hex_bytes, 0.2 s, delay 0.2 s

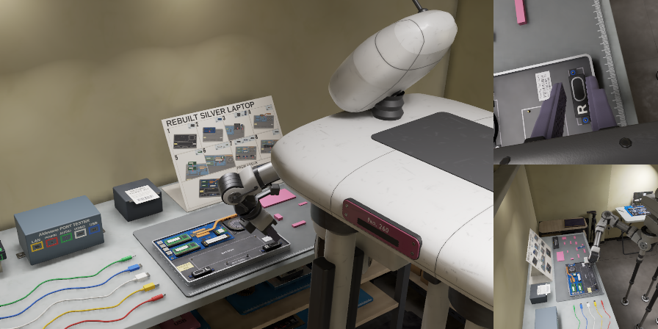R 68 901 1391, 48 82 32, 55 0 -84, 23. Base. Camera 962, 0 44 90, 100 0 0

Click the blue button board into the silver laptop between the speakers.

80B7E779B9097FE685C98800800800
